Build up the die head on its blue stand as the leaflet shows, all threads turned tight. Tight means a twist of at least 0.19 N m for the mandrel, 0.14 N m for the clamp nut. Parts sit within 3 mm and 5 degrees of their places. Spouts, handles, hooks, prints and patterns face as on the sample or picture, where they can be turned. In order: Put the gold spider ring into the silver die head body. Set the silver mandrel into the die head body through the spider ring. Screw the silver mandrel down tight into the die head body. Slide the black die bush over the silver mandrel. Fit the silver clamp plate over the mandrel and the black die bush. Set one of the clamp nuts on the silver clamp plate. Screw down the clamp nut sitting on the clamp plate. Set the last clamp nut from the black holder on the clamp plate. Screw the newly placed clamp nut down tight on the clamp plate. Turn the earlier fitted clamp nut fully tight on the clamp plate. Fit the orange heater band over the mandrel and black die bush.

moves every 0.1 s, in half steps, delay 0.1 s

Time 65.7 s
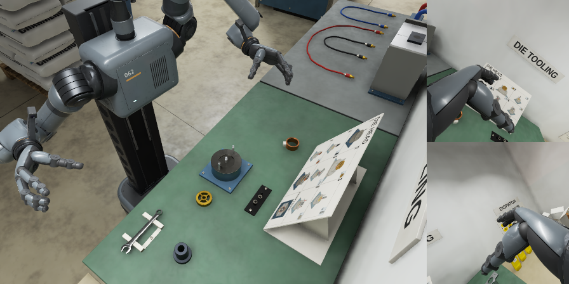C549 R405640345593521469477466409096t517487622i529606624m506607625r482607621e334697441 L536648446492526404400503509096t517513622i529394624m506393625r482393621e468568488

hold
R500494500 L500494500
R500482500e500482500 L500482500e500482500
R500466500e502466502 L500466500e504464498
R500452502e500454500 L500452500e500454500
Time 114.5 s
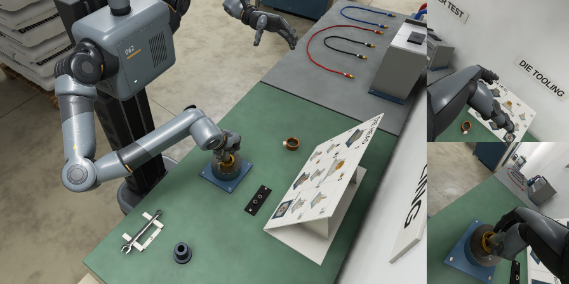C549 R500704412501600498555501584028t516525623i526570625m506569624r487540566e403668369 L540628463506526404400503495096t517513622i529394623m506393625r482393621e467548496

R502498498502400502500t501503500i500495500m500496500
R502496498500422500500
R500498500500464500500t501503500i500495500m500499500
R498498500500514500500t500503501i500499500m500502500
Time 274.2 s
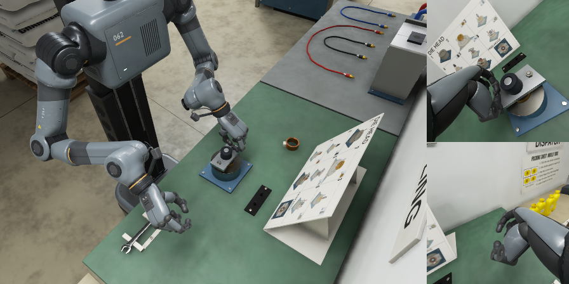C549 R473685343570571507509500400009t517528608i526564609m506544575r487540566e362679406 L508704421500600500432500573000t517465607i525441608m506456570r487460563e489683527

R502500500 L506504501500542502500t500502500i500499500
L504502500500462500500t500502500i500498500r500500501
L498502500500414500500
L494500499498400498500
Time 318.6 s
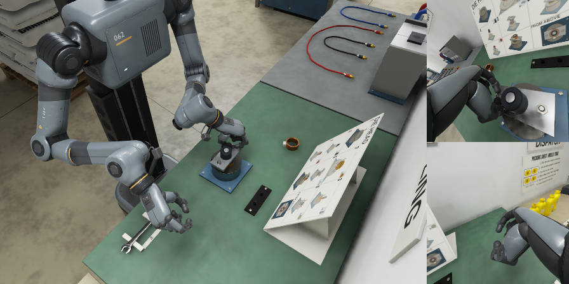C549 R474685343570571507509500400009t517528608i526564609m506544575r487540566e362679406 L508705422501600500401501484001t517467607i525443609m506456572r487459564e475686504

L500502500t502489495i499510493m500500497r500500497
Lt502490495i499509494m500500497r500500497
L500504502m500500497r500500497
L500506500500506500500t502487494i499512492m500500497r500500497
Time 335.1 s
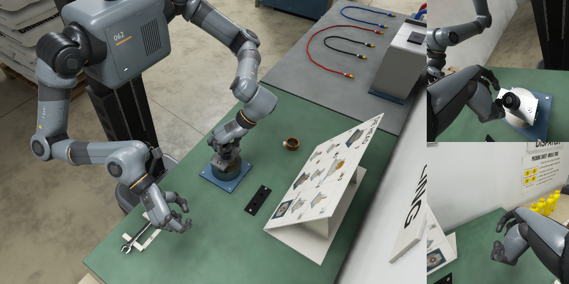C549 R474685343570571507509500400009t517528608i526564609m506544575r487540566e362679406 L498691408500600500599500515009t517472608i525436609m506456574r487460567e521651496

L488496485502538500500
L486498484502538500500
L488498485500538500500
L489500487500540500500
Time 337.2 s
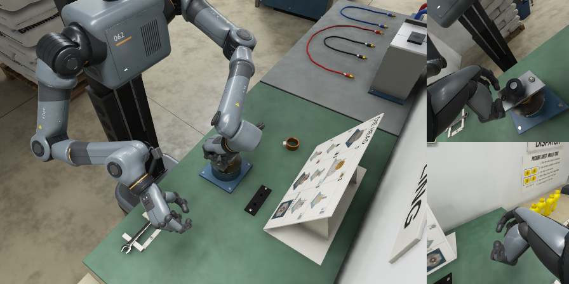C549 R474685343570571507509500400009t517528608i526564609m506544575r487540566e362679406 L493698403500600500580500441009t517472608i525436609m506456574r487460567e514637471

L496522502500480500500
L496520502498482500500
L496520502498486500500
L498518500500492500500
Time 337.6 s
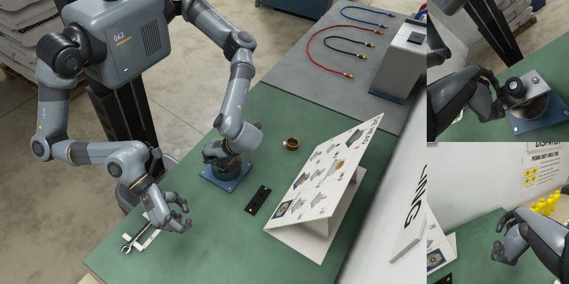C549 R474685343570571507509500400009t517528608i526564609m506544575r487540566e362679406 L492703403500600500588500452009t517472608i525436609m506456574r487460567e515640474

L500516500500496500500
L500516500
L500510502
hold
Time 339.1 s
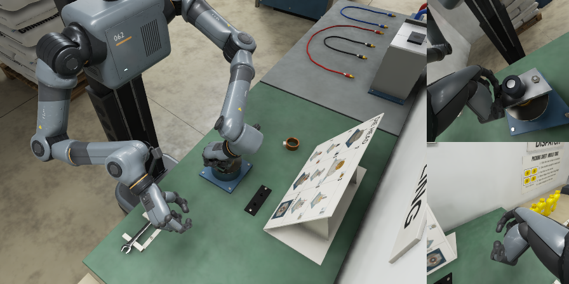C549 R474685343570571507509500400009t517528608i526564609m506544575r487540566e362679406 L492705403500600500589500454006t517470607i525437609m506456574r487460567e514641474

Li500505500
Lt500503500i500505500
Li500505500
Lt500501500i500500499
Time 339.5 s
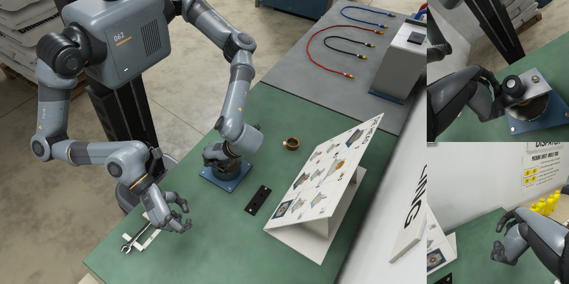C549 R474685343570571507509500400009t517528608i526564609m506544575r487540566e362679406 L492705403500600500589500454004t517470608i525443609m506456574r487460567e514641474

Lt501491497i500507496m500500499r500500499
Lt502482492i499514490m500500497r500500497
Lt503478488i498519486
Lm500500497r500500497
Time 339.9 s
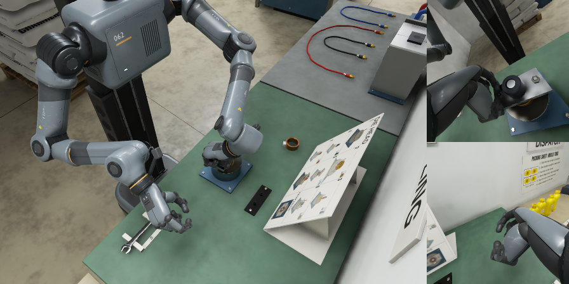C549 R474685343570571507509500400009t517528608i526564609m506544575r487540566e362679406 L492705403500600500589500454002t517468607i525443608m506456572r487460565e514641474

L500502500t504478488i499521485m500500497r500500497
Lm500500497r500500497
L500504500m500500497r500500497
L500506498500504500500m500500497r500500497
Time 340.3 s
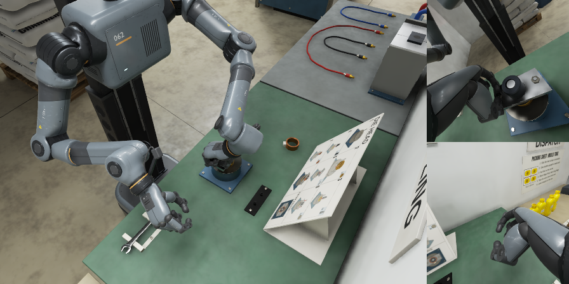C549 R474685343570571507509500400009t517528608i526564609m506544575r487540566e362679406 L492705403500600500589500454001t517467608i525443609m506456569r487460561e515641475

L500506500500520500500
L500506500500538500500m500500497r500499498
R500502498 L500506500502548500500e476486465
L500504500502552500500e478474463
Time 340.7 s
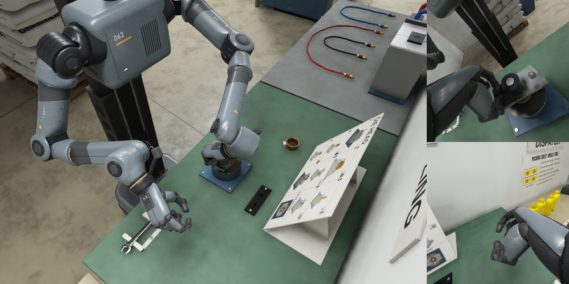C549 R474685343570571507509500400009t517528608i526564609m506544575r487540566e362679406 L492705403500600499579500439001t518467607i525444609m506456565r487459558e513640472

L502504500502552500500m500499498r500499499e480466466
L502502500500550500500e483464468
L502502500500550500500
L502502500500548498500e484478476
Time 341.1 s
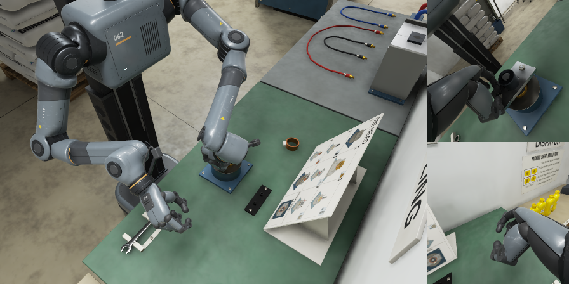C549 R473685343570571507509500400009t517528608i526564609m506544575r487540566e362679406 L491705404500600500547500412001t518467607i525444609m506455563r487458557e508633464

L502502498500532500500
hold
hold
Lt502483491i499517489
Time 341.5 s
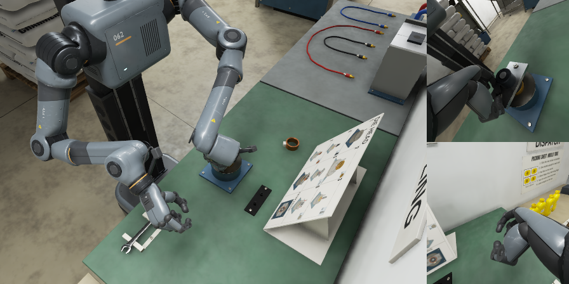C549 R473685343570571507509500400009t517528608i526564609m506544575r487540566e362679406 L491706404500600500535500406001t518467608i525443609m506455563r487458557e507631462

Lt500494498i499506497
Lt500501500i500499500
Lt500502500
Lt500503500i500498500
Lt500503500i500498500
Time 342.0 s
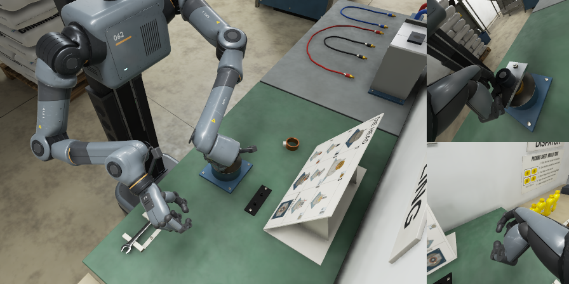C549 R473685343570571507509500400009t517528608i526564609m506544575r487540566e362679406 L492706404500600500535500406003t518468607i525441609m506455563r487458557e507631462

Lt500504500i500496500
Lt500502500
Li500497500
hold
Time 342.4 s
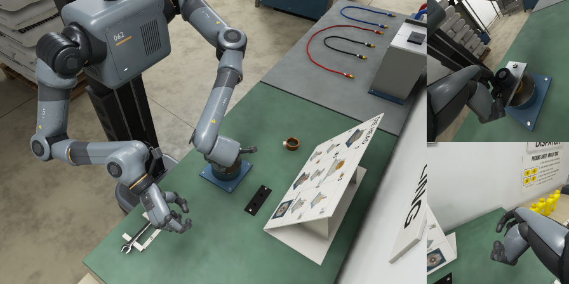C549 R474685343570571507509500400009t517528608i526564609m506544575r487540566e362679406 L492706404500600500535500406008t518471607i525438609m506455563r487458557e507631462

L500500502500494500500
L500500500500464500500
L500498500500432500500e525504525
L502498498498416500500i500499501
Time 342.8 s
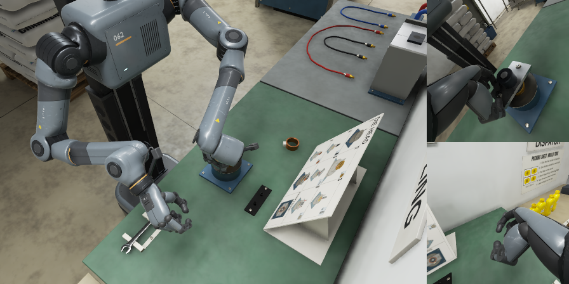C549 R473685342570571507509500400009t517528608i526564609m506544575r487540566e362679406 L492706403500600500557500418009t518471607i525437609m506455563r487458557e509632464

L502498498498412500500m500500501
L502500498498412502500m500501505r500501505e548502555
L502500498498414502500m500501505
L502502498498414502500m500501505r500501504
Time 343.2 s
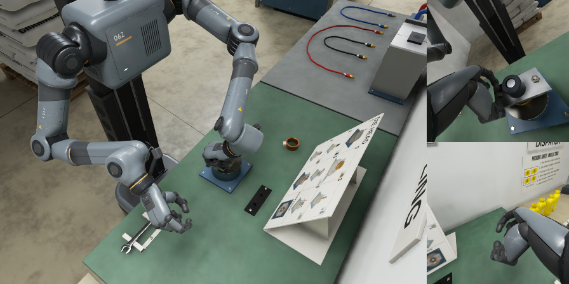C549 R474685343570571507509500400009t517528608i526564609m506544575r487540566e362679406 L492705403501600500592499462009t518471607i525436609m506456566r487459560e516632472

L502502498498418502500i500500499m500500502
L502504498498448502500
L502506500
L500504498500498500500
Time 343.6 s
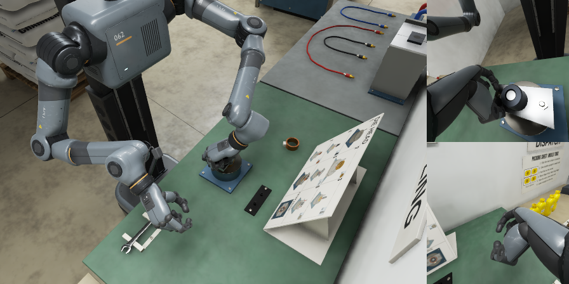C549 R474685343570571507510500400009t517528608i526564609m506544575r487540566e362679406 L492705403500600500600500508008t518471607i525437608m506456569r487459562e524634485

Lt499498500i500502500m500500505r500500504
L500504500t500494498i500505498m500500503r500500502
Lt500491497i499507497m500500499r500500498
Li500505498r500500497
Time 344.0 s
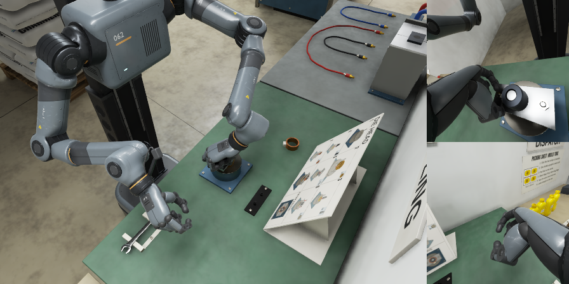C549 R473685343570571507509500400009t517528608i526564609m506544575r487540566e362679406 L492706402500600500600500509003t518468606i525440607m506456572r487459564e524634486

L500498502t500498500i500501500m500500497r500500497
L498496502t500503502i500497502m500500497r500500497
Lm500500498r500499499
Lt500503501m500500502r500500502
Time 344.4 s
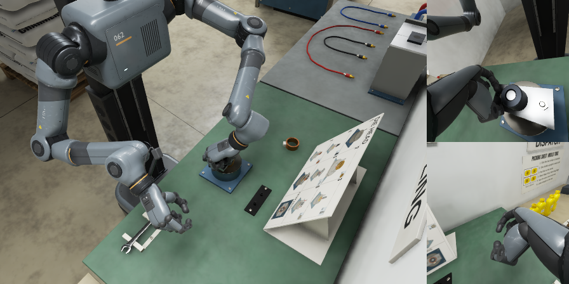C549 R474685343570571507509500400009t517528608i526564609m506544575r487540566e362679406 L492705403500600500600500508004t517468607i525440608m506456568r487459560e524634486

Lt500500501i500502501m500500507r500501507
Lt500499500i500504500m500500507
Li500505500
Li500505500
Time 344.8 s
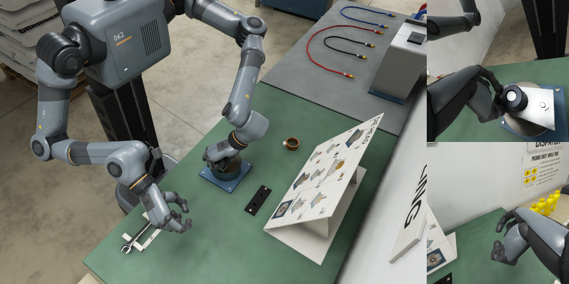C549 R474685343570571507509500400009t517528608i526564609m506544575r487540566e362679406 L492705403500600500600500508003t517469608i525441609m506456574r487460566e524634486

Li500500501
Lt501492497i500506496m500500498r500500499
Lt502483492i499514491m500500497r500500497
Lt504478488i499519486m500500497
Lm500500497r500500497
L500502500t504481490i499518488m500500497r500500497
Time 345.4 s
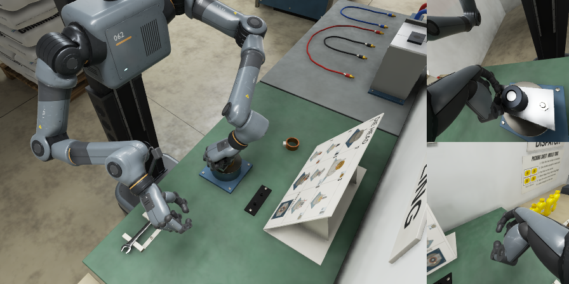C549 R474685343570571507509500400009t517528608i526564609m506544575r487540566e362679406 L492705403500600500600500508001t517467607i525443609m506456572r487460564e524634486

L500504500t503485493i499514491m500500497r500500497
L500506500t502488495i499512493m500500497r500500497
L500506500500504500500t503486493i499514491m500500497r500500497
L500506502500522500500t503484492i499516490m500500497e490498477
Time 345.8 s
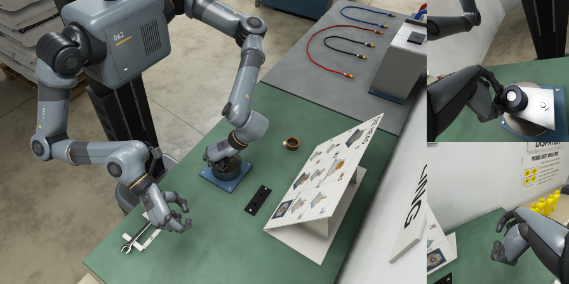C549 R473685343570571507509500400009t517528608i526564609m506544575r487540566e362679406 L492705403500600500600500508001t517467607i525443609m506456568r487460561e524634486

L500506502502540500500t504482490i499517488m500500497r500499498
L500506502502550500500t503479489i498519487m500500497
L500506502502552498500t503478488i498521485m500499498r500499499
L500504502500552498500r500499499
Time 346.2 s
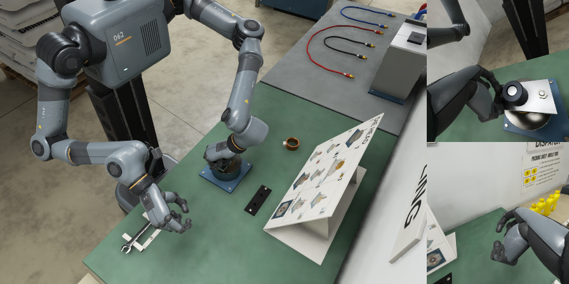C549 R473685343570571507509500400009t517528608i526564609m506544575r487540566e362679406 L492705403500600500598500479000t518466607i525443609m506456564r487459558e520633477

L500504502500552500500r500499499
L502504502502554500500r500499499e468496458
L502504502502550500500
L502504502500532500500
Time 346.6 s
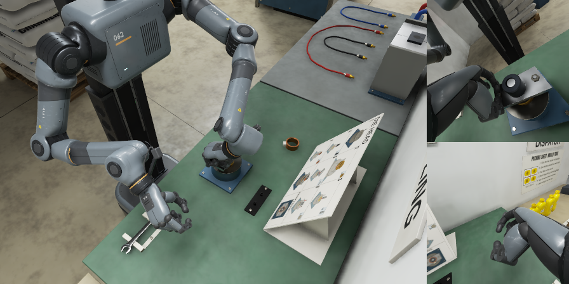C549 R473685343570571507509500400009t517528608i526564609m506544575r487540566e362679406 L492705403500600500585500448001t518466607i525443609m506455563r487458557e515633471

hold
hold
hold
Lt502483491i499517489
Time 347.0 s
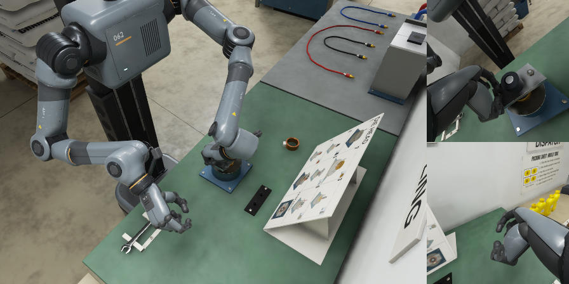C549 R473685343570571507509500400009t517528608i526564609m506544575r487540566e362679406 L492705403499600500578500437001t518466607i525443609m506455563r486458556e513633468

Lt501494498i500506497
Lt500501500i500499500
Lt500502500
Lt500502500i500498500
Lt500503500i500497500
L502502500t500504500i500495500
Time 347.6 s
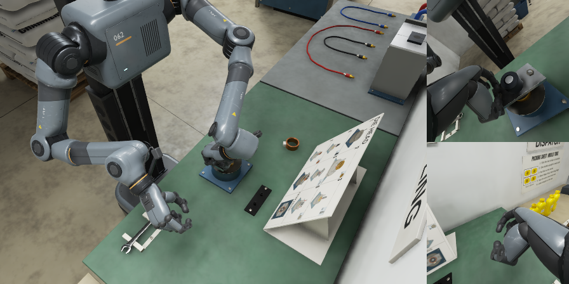C549 R473685343570571507509500400009t517528608i526564609m506544575r487540566e362679406 L492706403500600500577500437004t518468607i525441608m506455563r486458556e513633468

Lt500504500i500495501
Lt500504500
Lt500502500
L500500500500498500500t500499500i500497501
